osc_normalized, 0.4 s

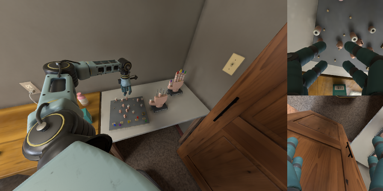R 398 -188 605, 0 0 -100, 0 100 0, 112, tips 19 -66 131, 19 66 131, -19 66 131, -19 -66 131. L 443 490 148, -7 4 -100, -42 -91 -1, 27, tips 19 22 131, 19 -21 131, -19 -21 131, -19 21 131. Base. Head 39 46. Camera 116 53 651, 54 44 -72, 63 -78 0

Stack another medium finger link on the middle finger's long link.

[0.000, 0.000, 0.000, 0.000, 0.000, 0.000, -1.00, 0.000, 0.000, 0.000, 0.000, 0.000, 0.000, 0.000, 0.000, 0.000, 0.000, 0.000, 0.000, -0.229, 0.431, -0.277, -0.014, 0.005, 0.098, 0.51, 0.000, 0.000, 0.000, 0.000, 0.000, 0.000, 0.000, 0.000, 0.000, 0.000, 0.000, 0.000, 0.000, 0.000, 0.000, 0.000, 0.000]
